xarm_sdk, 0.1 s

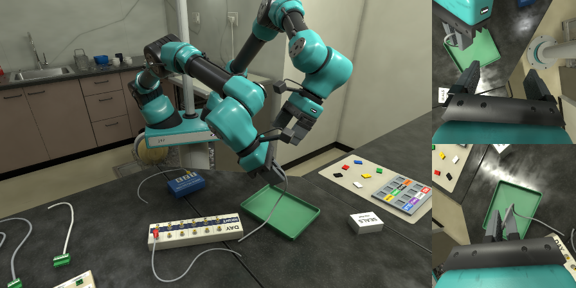R 808 143 113, 22 60 -77, 88 -45 -11, 10. L 708 207 183, -2 -52 -86, -100 4 0, 84. Camera 1305 -87 492, -87 15 -47, 18 98 -3
right.set_servo_cartesian([808.4, 143.5, 113.2, -172.1, -39.0, 57.8])
right.set_gripper_position(94)
left.set_servo_cartesian([707.8, 207.1, 183.4, -179.8, -31.2, -92.2])
left.set_gripper_position(758)

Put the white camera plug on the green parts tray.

right.set_servo_cartesian([807.4, 170.9, 71.7, -171.4, -39.4, 56.8])
right.set_gripper_position(0)
left.set_servo_cartesian([678.8, 243.0, 205.8, -180.1, -31.1, -92.1])
